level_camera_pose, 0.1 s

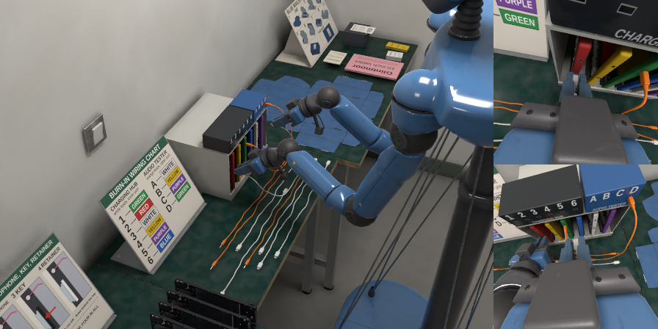R 98 1142 1689, -70 64 32, 42 1 91, 12. L -31 1279 1599, -71 62 32, 41 0 91, 12. Base. Camera 1395, 0 62 79, 100 1 0
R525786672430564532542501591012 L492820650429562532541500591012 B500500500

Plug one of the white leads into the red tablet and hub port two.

R524786673430564532542501591000 L490820651426559534541499591000
